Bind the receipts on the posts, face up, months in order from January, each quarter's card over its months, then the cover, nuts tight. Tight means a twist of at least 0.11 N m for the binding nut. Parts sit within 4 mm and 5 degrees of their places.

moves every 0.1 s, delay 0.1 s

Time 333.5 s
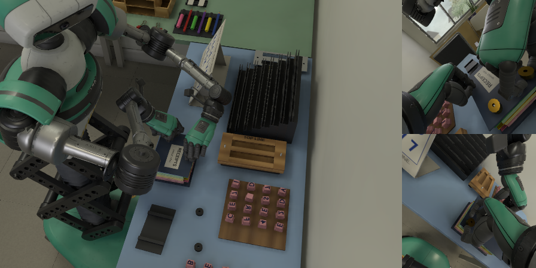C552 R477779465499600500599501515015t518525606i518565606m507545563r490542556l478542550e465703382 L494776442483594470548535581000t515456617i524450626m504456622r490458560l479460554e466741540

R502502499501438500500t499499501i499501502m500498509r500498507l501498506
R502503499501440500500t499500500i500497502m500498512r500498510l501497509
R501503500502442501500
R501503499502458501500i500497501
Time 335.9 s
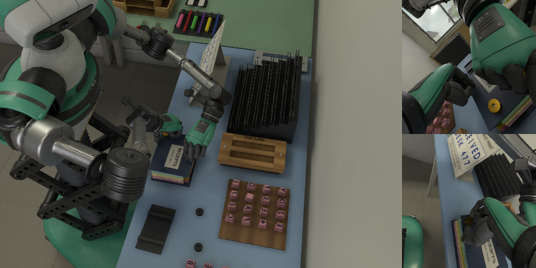C552 R477779465500600498562501579012t517526606i518562605m506543573r490540565l479539559e462688374 L494776442483594470548535581000t515456617i524450625m504457622r490458560l479460554e466741539

R502502500502468501500t501508498i501495499m500500497r500500497l501500497
R501502500501492501500t500507498m500500497
R500502500500518501500t501507498i501495499m500500497r500500497
R499502499500537501500i501495499m500500497r500500497l500500498
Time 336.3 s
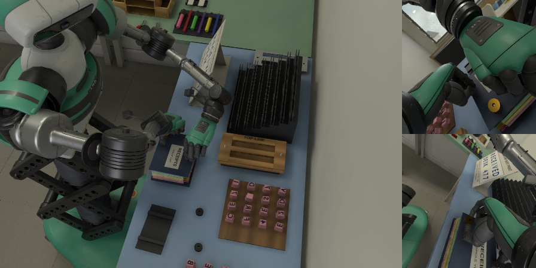C552 R478779465500600500547500589007t517530605i519560605m506543569r490540562l479539556e462683375 L494776442483594470548535581000t515456617i524450626m504456622r490458560l479460554e466741539

R500501499500550500500m500500497l500500498
R499501501499557500500m500500497r500500497l500501498e505547513
R500501502499561500500i500495499m500500497l500501498 L499507501
R500501503499562500500
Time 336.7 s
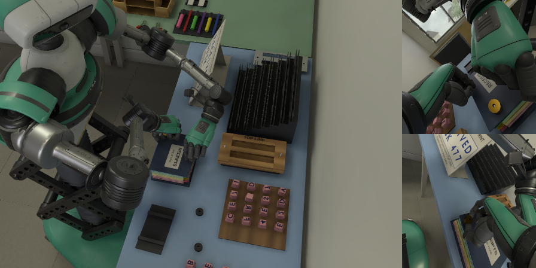C552 R477779464499600500595501532005t516532606i519560606m506544565r491540559l479540553e462702376 L494776442483594470548535581000t515456617i524450625m504457622r490458560l479460554e466741539

R501501503499563500500t501502499i500498500
R502502503499563500500t501500500i501500500m500500502r500500501l500499501e507534553
R502501503498550500500t501499500i501501500m500500502
R503501503498527500500t502498500i500502500
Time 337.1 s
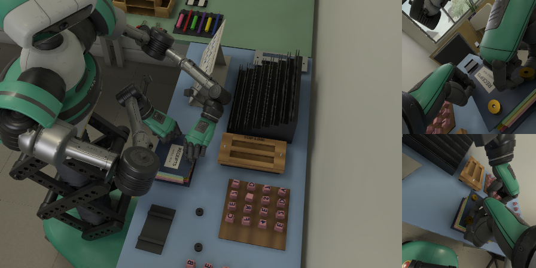C552 R475779464500600501589501454007t513531606i519561606m506543566r491540559l479539553e465715393 L494776442483594470548535581000t515456617i524450625m504456622r490458560l479460554e466741539

R504502502499496500500t503498499i500502499
R504502501500466500500t503497499i500502499
R504502500500447500500t503497500i500502500
R503501499501440500500i500502500
